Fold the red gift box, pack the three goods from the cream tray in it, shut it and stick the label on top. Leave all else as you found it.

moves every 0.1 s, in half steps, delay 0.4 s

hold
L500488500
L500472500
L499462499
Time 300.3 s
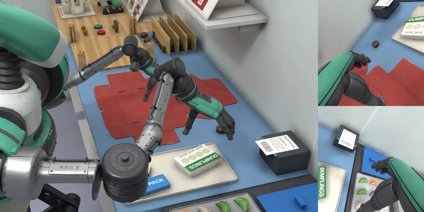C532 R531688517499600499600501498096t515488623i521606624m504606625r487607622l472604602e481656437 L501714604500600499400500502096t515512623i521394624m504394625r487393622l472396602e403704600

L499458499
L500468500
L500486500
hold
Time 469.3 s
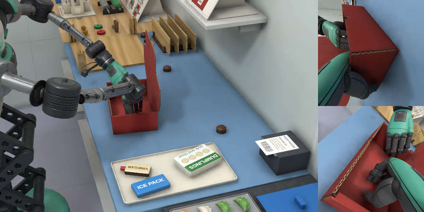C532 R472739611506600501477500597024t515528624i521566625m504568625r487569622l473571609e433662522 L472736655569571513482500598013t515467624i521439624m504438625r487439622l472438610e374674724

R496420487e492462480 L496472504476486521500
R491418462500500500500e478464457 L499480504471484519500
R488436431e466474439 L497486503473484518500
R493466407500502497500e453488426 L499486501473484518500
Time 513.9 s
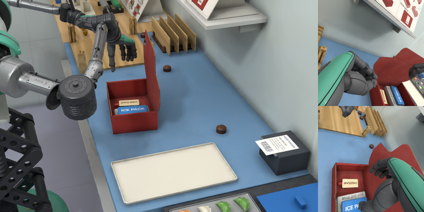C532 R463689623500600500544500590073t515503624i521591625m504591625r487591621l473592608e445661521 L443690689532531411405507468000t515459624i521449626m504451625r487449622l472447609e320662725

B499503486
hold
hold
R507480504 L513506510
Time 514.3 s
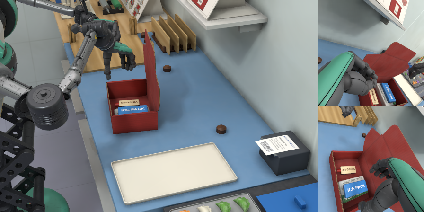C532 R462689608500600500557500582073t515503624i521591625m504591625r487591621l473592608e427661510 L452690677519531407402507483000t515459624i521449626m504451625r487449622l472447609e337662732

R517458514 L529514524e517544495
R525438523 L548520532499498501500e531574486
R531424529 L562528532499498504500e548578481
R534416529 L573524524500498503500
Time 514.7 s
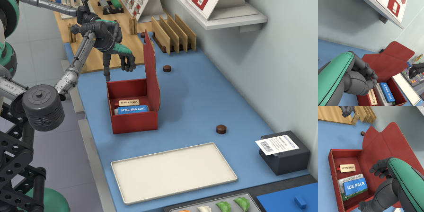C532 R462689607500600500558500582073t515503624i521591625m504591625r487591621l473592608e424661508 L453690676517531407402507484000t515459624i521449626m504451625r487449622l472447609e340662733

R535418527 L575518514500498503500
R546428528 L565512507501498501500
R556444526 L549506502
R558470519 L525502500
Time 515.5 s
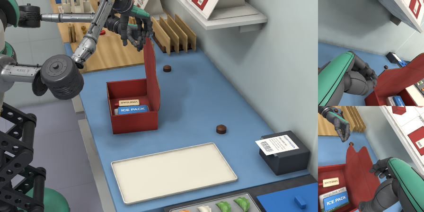C532 R479661618499600500558501582073t515503624i521591625m504591625r487591621l473592608e434649527 L477698683517531406402504483000t515459624i521449626m504451625r487449622l472447609e360684725

hold
hold
hold
hold
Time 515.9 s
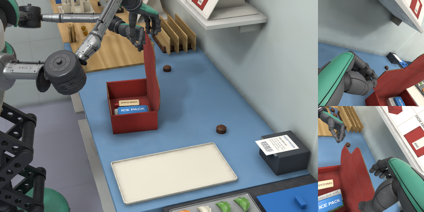C532 R484660619500600500558500582073t515503624i521591625m504591625r487591621l473592608e436648532 L478698684518531407402504483000t515459624i521449626m504451625r487449622l472447609e361684725

L497498500
hold
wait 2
R496512499
R493524498
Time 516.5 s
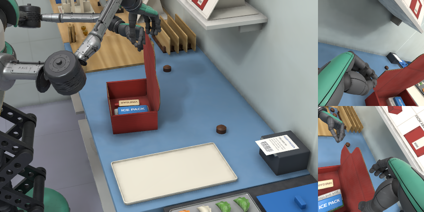C532 R484661619500600500558500582073t515503624i521591625m504591625r487591621l473592608e436649532 L477698684518531407402504483000t515459624i521449626m504451625r487449622l472447609e361684725

R494524500
R494516500
R489510497e496500487
R480504497
R472506494m501500501
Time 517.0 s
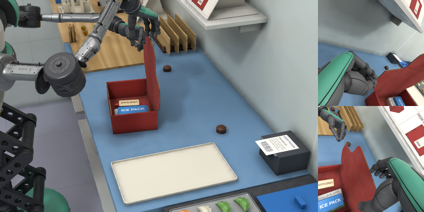C532 R483663619500600500558500582073t515503624i521591625m504591625r487591621l473592608e435650531 L477698684518531407402504483000t515459624i521449626m504451625r487449622l472447609e361684725

R466512494500498500500m501499501
R463520494501498496500
R462532492500500489500 L500500500
R462546492502500482500m500501502
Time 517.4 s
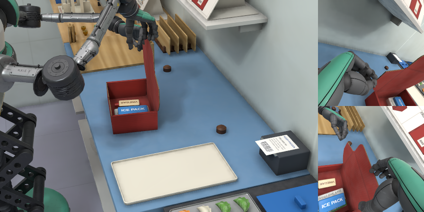C532 R481665619500600500558500582073t515503624i521591625m504591624r487591621l473592608e435651528 L477698684518531407402504483000t515459624i521449626m504451625r487449622l472447609e361684725

R463560491502500476500
R470574493500502475500m499503503
R480586494500502475500m499504504
R490582496502500473500m499504503
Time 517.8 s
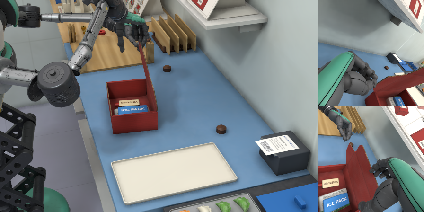C532 R473667618507600502557494582072t515503624i521591625m505589624r487591621l473592608e432653522 L477698684518531407402504483000t515459624i521449626m504451625r487449622l472447609e360684725

R492570497502500470500e478532474
R496560499503500472500e480530483
R501554501503500475500e483532488
R508544503502500484500m501501500
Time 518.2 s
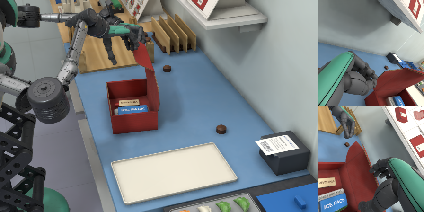C532 R466679616529595506554478581072t515503624i521591625m504590625r487591621l473592608e427660512 L477698684518531407402504483000t515459624i521449626m504451625r487449622l472447609e360684725

R510530502500500494500
R503496500497500506500m501500499
R494464500495500518500
R497442500494500528500
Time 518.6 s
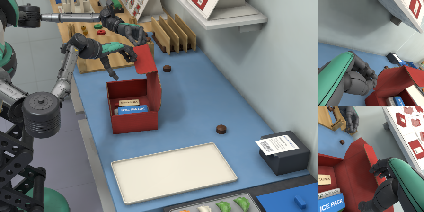C532 R466691616549587509548464580073t515503624i521591625m503592627r487591621l473592608e422667508 L477698684518531407402504483000t515459624i521449626m504451625r487449622l472447609e360684725

R503436500494500534500m500499500
R507442502495500530500
R511456503495500524500m500499500
R513462502495500521500
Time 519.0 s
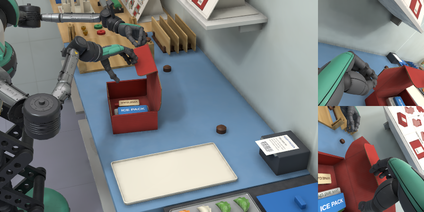C532 R466691616546588508549467581073t515503624i521591625m504592626r487591621l473592608e423667508 L477698684518531407402504483000t515459624i521449626m504451625r487449622l472447609e360684725

R514458503495500521500
R521440505497500523500
R527428499498502527500t500503500i500497500m500497500r500497500l499497501
R525448468510506524500t500506500i500495500m500495500r500495500l499495501e497480494
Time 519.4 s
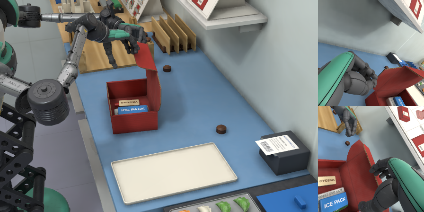C532 R467679616526596505555481582073t515503624i521591625m504591626r487591621l473592608e427659513 L477698684518531407402504483000t515459624i521449626m504451625r487449622l472447609e360684725

R519476437521512519500i500495500r500495500l500495501
R518492418528516517500t500505500i500495500m500495500r500495500l500498500
R517494417528516517500t500505500i500495500m500495500r500495500l499501499
R517496420528514517500t500505500i500495500m500495500r500495500l499503498
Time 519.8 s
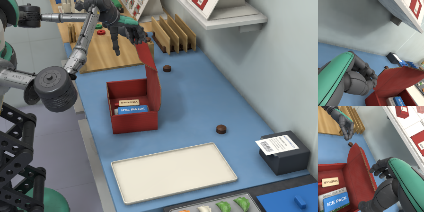C532 R471667617509600502557493582072t515503624i521590625m504591626r487591621l473591609e432653520 L477698684518531407402504483000t515459624i521449626m504451625r487449622l472447609e360684725

R517498422528514517500t500504500i500495500m500495500r500495500l499504498
R524502427528514517500t500504500i500495500m500494500r500495500l499504498
R531506431527516519500t500504500i500495500m500494500r500495500l499508498
R539514440527516519500t500504500i500495500m500494500r500495500e466510471
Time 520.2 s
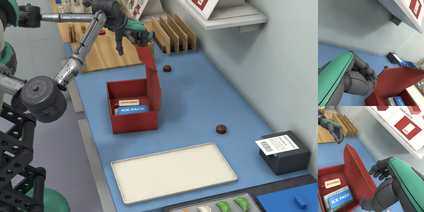C532 R474663602496598520567488574059t515510624i521583625m504584626r488584621l474582611e424656507 L477698683518531407402504483000t515459624i521449626m504451625r487449622l472447609e360684725

R547520448528514517500t500504500i500495500m500494500r500495500e476512481
R553522454528514517500t500504500i500495500m500494500r500495500e490514493
R554526456527514519500t500504500i500495500m500494500r500495500
R550530460527516519500t500504500i500495500m500494500r500495500
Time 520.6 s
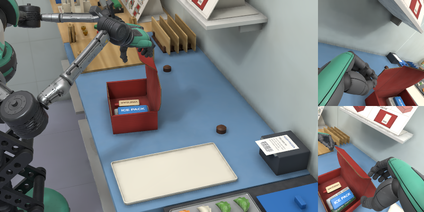C532 R479663587487590542576482562048t515515624i521577625m504577626r488578621l473584611e414660497 L477698684518531407402504483000t515459624i521449626m504451625r487449622l472447609e360684725

R543536467528516517500t500504500i500495500m500494500r500495500
R530548476528516517500t500504500i500495500m500494500r500495500
R517558486528516517500t500504500i500495500m500494499r500495500
R506566494528514517500t500504500i500495500m500494499r500495500
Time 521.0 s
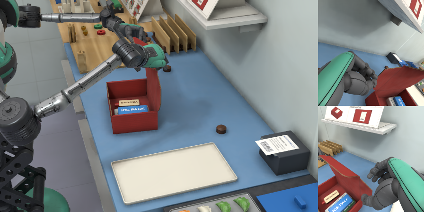C532 R490668577481577561585482550036t515519624i521571625m504570626r488572621l473590609e410663494 L477698684518531407402504483000t515459624i521449626m504451625r487449622l472447609e360684725

R500572500528514517500t500504500i500495500m500494500r500495500
R499574504528516517500t500504500i500495500r500495500
R499574504528516517500t500504500i500495500m500495500r500495500
R497562503522512514500t500504500i500495500m500495500r500495500e483532503
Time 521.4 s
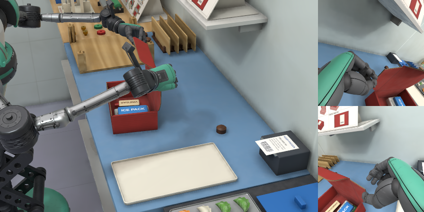C532 R497677572480559578592485535025t515524624i521565625m504563626r488566622l473590609e408669494 L477698684518531407402504483000t515459624i521449626m504451625r487449622l472447609e360684725

R499546501515508510500t500504500i500494500m500495500r500495500e489520503
R499524501508504506500t500504500i500494500m500496500r500495500
Rt499504500i500494500r500495500
Rt499504500r500495500
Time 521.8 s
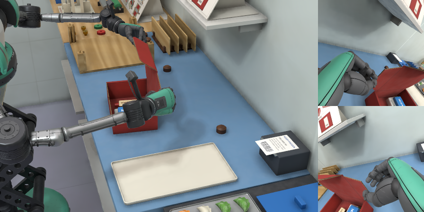C532 R497692573483539591597491522014t515529624i521559626m504557626r488560622l472590609e403677493 L477698684518531407402504483000t515459624i521449626m504451625r487449622l472447609e360684725

R499498501500500500500t500504500
Rt500504500
R503500506500500503500t500504500 L504500496500500503500
R505500511499500504500t500504500 L510500490499500504500
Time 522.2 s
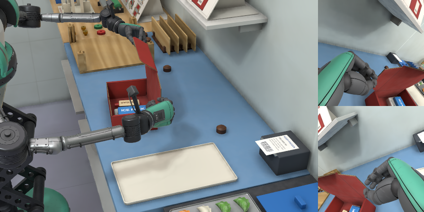C532 R497698573485531594598495517004t515533624i521553626m504551625r488554622l472590609e402680494 L477698684518531407402504483000t515459624i521449626m504451625r487449622l472447609e360684725

R510498519498500507500t500505500 L516498487498500507500
R512498521498500510500t500501500 L519500485500500508500
R512498524498500510500t501509497i499495498m500497499 L521498485498500507500
R511500523497500508500t502515494i499491496m500495498 L520500483498500507500
